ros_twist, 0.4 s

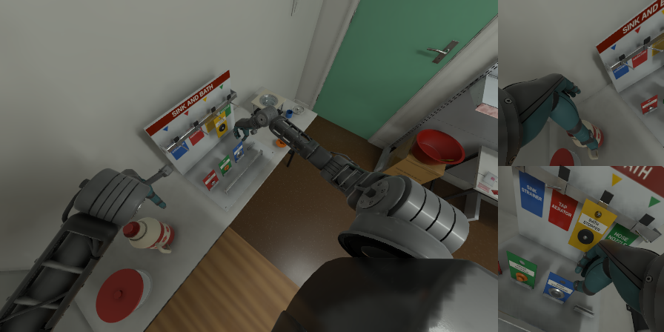R 568 -453 178, 5 17 -98, 100 -1 5, 15, tips 15 32 124, 23 62 125, 6 62 125, -10 40 66. L 522 -1 421, 0 0 -100, -100 0 0, 96, tips 15 12 123, 21 -106 124, 4 -106 125, -13 -107 122. Camera 200 -51 873, 29 -37 -88, -79 -61 0

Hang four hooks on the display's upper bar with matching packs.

right_twist: {linear: {x: -0.002, y: -0.001, z: -0.088}, angular: {x: 0.00, y: 0.00, z: 0.00}}
right_gripper: {position: 0.016}
right_thumb: {thumb_x: 0.000, thumb_y: 0.000, thumb_z: 0.000}
right_index: {index_x: 0.000, index_y: 0.000, index_z: 0.000}
right_middle: {middle_x: 0.000, middle_y: 0.000, middle_z: 0.000}
right_ring: {ring_x: 0.000, ring_y: 0.000, ring_z: 0.000}
left_twist: {linear: {x: 0.000, y: 0.000, z: 0.000}, angular: {x: 0.00, y: 0.00, z: 0.00}}
left_gripper: {position: 0.096}
left_thumb: {thumb_x: 0.000, thumb_y: 0.000, thumb_z: 0.000}
left_index: {index_x: 0.000, index_y: 0.000, index_z: 0.000}
left_middle: {middle_x: 0.000, middle_y: 0.000, middle_z: 0.000}
left_ring: {ring_x: 0.000, ring_y: 0.000, ring_z: 0.000}
